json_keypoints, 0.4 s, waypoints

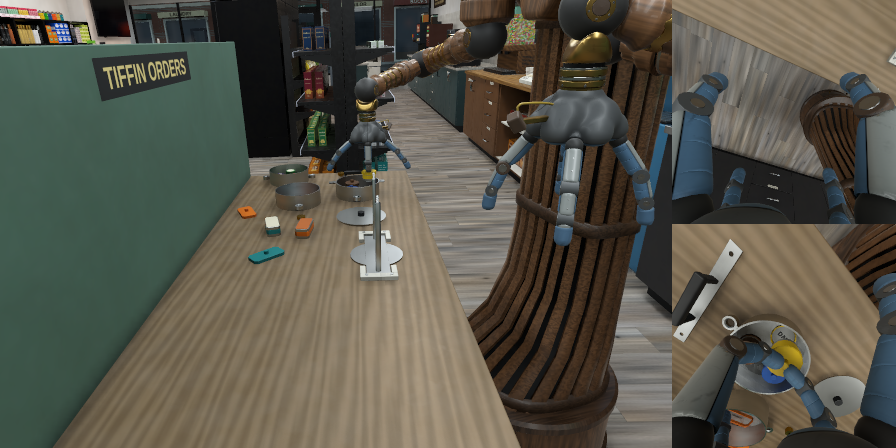R 407 -419 93, 0 0 -100, 29 96 0, 7, tips 0 -14 162, 140 0 161, 0 13 162, -140 0 160. L 377 538 278, 0 0 -100, 79 -61 0, 195, tips 0 110 179, 110 0 179, 0 -110 179, -110 0 179. Base. Camera 863 1109 537, -19 -91 -38, -97 23 -5
{"right": {"points": [407.3, -419.2, 213.1, 402.9, -431.8, 93.1, 410.8, -406.4, 93.1], "thumb": [0.0, -13.6, 162.4], "index": [140.3, 0.3, 160.8], "middle": [0.5, 12.7, 162.5], "ring": [-140.2, 0.0, 160.4]}, "left": {"points": [377.3, 538.2, 398.0, 462.7, 472.6, 277.9, 291.6, 603.4, 278.1], "thumb": [0.0, 109.7, 178.8], "index": [109.8, 0.0, 178.8], "middle": [0.0, -109.8, 178.8], "ring": [-109.8, 0.0, 178.8]}, "base": [0.0, 0.0, 0.000]}

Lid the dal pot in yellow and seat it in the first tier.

{"right": {"points": [407.3, -421.8, 158.3, 404.0, -431.4, 38.3, 409.9, -412.3, 38.3], "thumb": [0.0, -6.5, 157.3], "index": [140.6, 0.3, 160.5], "middle": [-0.6, 0.7, 153.5], "ring": [-139.9, 0.0, 160.7]}, "left": {"points": [377.4, 537.9, 398.2, 462.7, 472.3, 278.1, 291.5, 603.1, 278.3]}}
